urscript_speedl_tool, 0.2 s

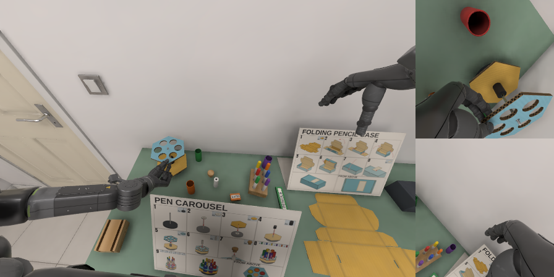R 335 230 305, 0 100 0, -17 0 98, 96, tips 15 -12 123, 21 106 124, 4 106 125, -13 107 122, -28 104 102. L -181 551 381, 38 0 93, 2 -100 -1, 2, tips 14 -38 125, 23 -55 125, 5 -55 125, -10 -43 56, -22 -41 51. Base. Head 5 46. Camera 689, 0 72 69, 100 0 0

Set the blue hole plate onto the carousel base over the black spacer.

speedl(in_tool([0.000, 0.000, 0.000, 0.00, 0.00, 0.00]), a=5) # right
rq_move(0) # right
set_thumb([0.000, 0.000, 0.000]) # right
set_index([0.000, 0.000, 0.000]) # right
set_middle([0.000, 0.000, 0.000]) # right
set_ring([0.000, 0.000, 0.000]) # right
set_little([0.000, 0.000, 0.000]) # right
speedl(in_tool([0.000, 0.000, 0.000, 0.00, 0.00, 0.00]), a=5) # left
rq_move(255) # left
set_thumb([-0.004, 0.067, 0.025]) # left
set_index([0.006, -0.033, 0.013]) # left
set_middle([0.001, -0.044, 0.022]) # left
set_ring([0.000, 0.000, 0.000]) # left
set_little([0.000, 0.000, 0.000]) # left
set_base([0.000, 0.000, 0.00])
set_head([0.00, 0.00])
